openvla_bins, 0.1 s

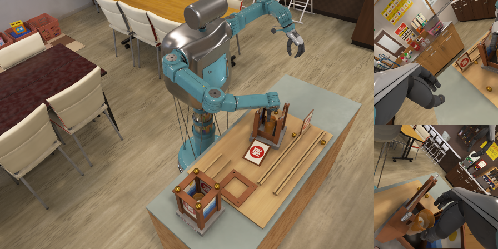R 458 -54 1529, 9 68 73, 52 -66 55, 70, tips 15 4 125, 21 89 125, 4 89 125. L 604 -396 1598, 10 69 72, -72 -45 52, 20, tips 15 -29 124, 21 -64 125, 4 -64 125. Base. Camera 2101, -10 -68 -73

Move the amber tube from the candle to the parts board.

128 128 128 128 128 128 187 128 128 128 128 128 128 128 128 128 128 128 128 128 128 128 53 128 128 128 128 128 128 128 128 128 128 128 128
